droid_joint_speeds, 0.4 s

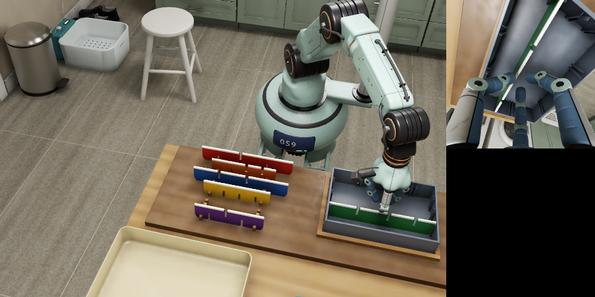R joints -29 26 69 -4 76 -149, 489 268 107, -4 2 -100, -100 3 4, 20, tips 0 -18 146, 15 9 147, -15 9 147. Torso joints 152. Base. Camera 1412 103 1085, -70 -18 -69, -26 97 1

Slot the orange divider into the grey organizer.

[0.17, -0.31, 0.42, -0.04, -0.17, 1.08, 0.86, 0.000, 0.001, 0.003, 0.000, 0.000, 0.000, 0.000, 0.000, 0.000, 0.000, 0.000, 0.000, 0.000]
